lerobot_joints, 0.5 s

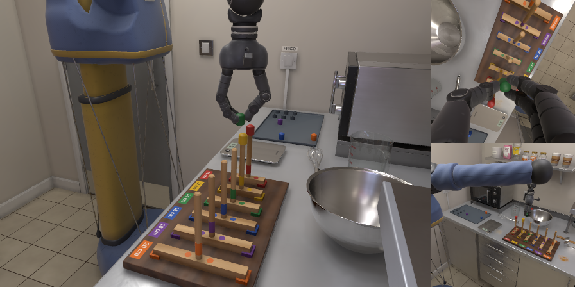R joints 118 71 -128 101 -77 7 -77, 664 -619 267, 0 1 -100, -97 -25 0, 8, tips 0 -16 175, 15 16 177, -15 14 177. Torso joints 916. Base. Camera 808 -1372 498, -25 89 -38, 96 27 0
{"j1.pos": 118.1, "j2.pos": 71.0, "j3.pos": -128.2, "j4.pos": 100.9, "j5.pos": -77.0, "j6.pos": 6.9, "j7.pos": -77.0, "grip.pos": 6, "thumb_x.pos": 0.0, "thumb_y.pos": -16.3, "thumb_z.pos": 174.9, "index_x.pos": 15.2, "index_y.pos": 15.8, "index_z.pos": 177.3, "middle_x.pos": -15.2, "middle_y.pos": 13.5, "middle_z.pos": 177.0, "t1.pos": 916.1, "forward.pos": 0.0, "left.pos": 0.0, "turn_left.pos": 0.0}

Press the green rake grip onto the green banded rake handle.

{"j1.pos": 116.1, "j2.pos": 72.4, "j3.pos": -129.8, "j4.pos": 96.6, "j5.pos": -74.7, "j6.pos": 5.9, "j7.pos": -82.4, "grip.pos": 0, "thumb_x.pos": 0.0, "thumb_y.pos": 12.1, "thumb_z.pos": 159.6, "index_x.pos": 15.2, "index_y.pos": -9.2, "index_z.pos": 166.3, "middle_x.pos": -15.2, "middle_y.pos": -7.8, "middle_z.pos": 167.3, "t1.pos": 914.9, "forward.pos": 0.0, "left.pos": 0.0, "turn_left.pos": 0.0}
